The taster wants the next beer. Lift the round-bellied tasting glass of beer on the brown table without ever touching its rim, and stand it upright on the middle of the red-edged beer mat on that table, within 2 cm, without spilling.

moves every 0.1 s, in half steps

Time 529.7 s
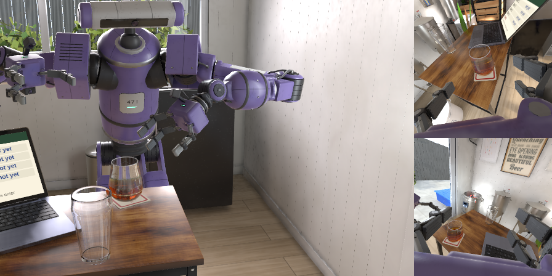C518 R399566555570516430429502430128e293578650 L466612568439553441430500572128e569586657

hold
hold
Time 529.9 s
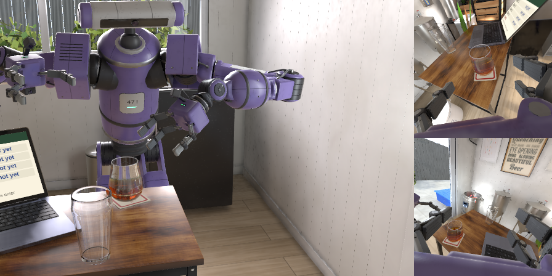C518 R399566555570516430429502430128e293579650 L466611568439553441430500572128e569586658

hold
hold
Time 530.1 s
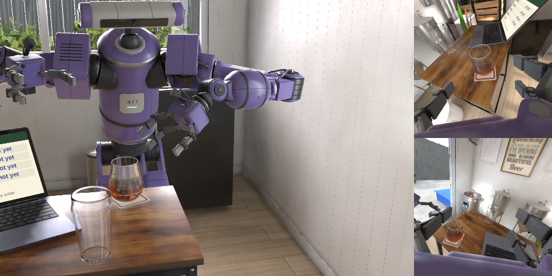C518 R399566555570516430429502430128e293579650 L466611568439553441430500572128e569586658

hold
hold
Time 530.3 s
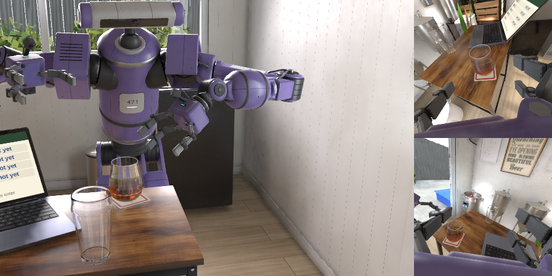C518 R399566555570516430429502430128e293579650 L466611568439553441430500572128e569586658

hold
hold
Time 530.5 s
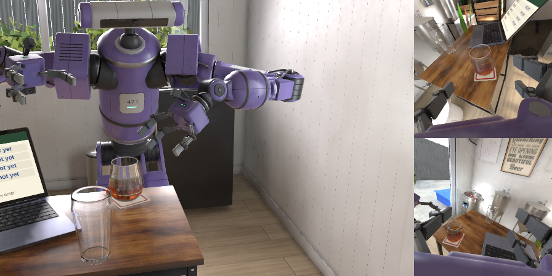C518 R399566555570516430429502430128e293579650 L466611568439553441430500572128e569586658

hold
hold
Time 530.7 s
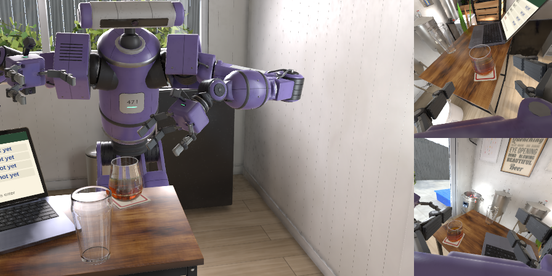C518 R399566555570516430429502430128e293579650 L466611568439553441430500572128e569586658

hold
hold
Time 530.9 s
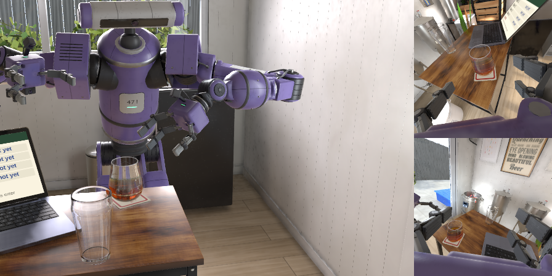C518 R399566555570516430429502430128e293579650 L466611568439553441430500572128e569586658

hold
hold
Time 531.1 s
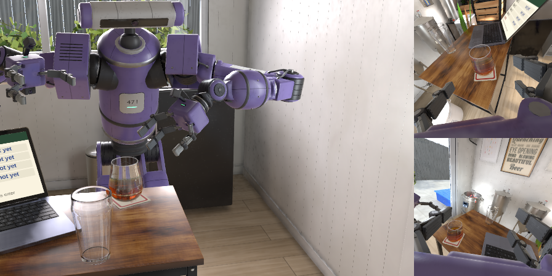C518 R399566555570516430429502430128e293579650 L466611568439553441430500572128e569586658

done
